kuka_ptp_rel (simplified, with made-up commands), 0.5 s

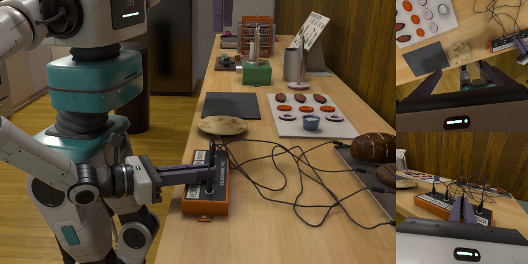R joints 10 79 -71 114 -111 -44 -19, 411 -241 51, 82 57 -7, 57 -82 0, 10. L joints 124 34 -91 106 -57 99 -106, 368 117 318, 0 0 -100, 0 -100 0, 128. Torso joints 383. Base. Camera 581 -979 438, -23 90 -36, 97 25 0

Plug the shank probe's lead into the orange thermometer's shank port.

R: PTP_REL {A1 0.08, A2 -0.10, A3 0.00, A4 -0.14, A5 -0.15, A6 0.14, A7 0.27}
R: GRIP(33.9)
L: PTP_REL {A1 -0.06, A2 0.04, A3 -0.03, A4 0.07, A5 -0.06, A6 -0.06, A7 0.00}
